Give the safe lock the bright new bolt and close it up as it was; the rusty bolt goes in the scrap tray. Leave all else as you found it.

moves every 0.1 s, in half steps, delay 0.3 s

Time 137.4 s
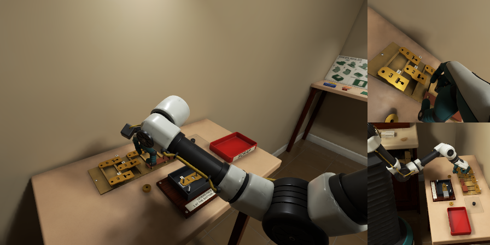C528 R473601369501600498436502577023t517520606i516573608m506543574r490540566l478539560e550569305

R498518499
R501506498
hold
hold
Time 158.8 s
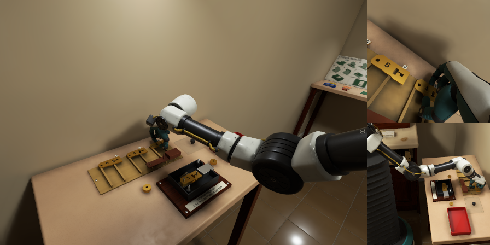C528 R486609402500600499437501578015t518525607i518567608m507544564r490541557l478541552e557561325

R551470421
R557478411497500501500
R560488406
R561494404
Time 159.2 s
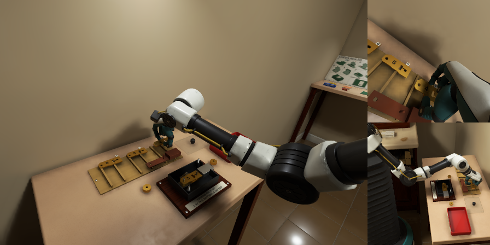C528 R493602392500600500437500578016t518525607i518567608m507545562r490542556l478541551e569567322

R559498407497498501500
R558498409
R554500416
R546504425499500502500
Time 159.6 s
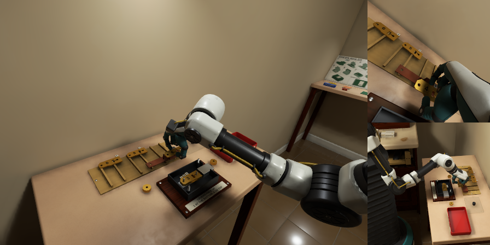C528 R504601374499600499437501578016t518525607i518567608m507545562r490542556l478541551e586574315

R534510446
R522514464497500501500
R509510482
R502506492
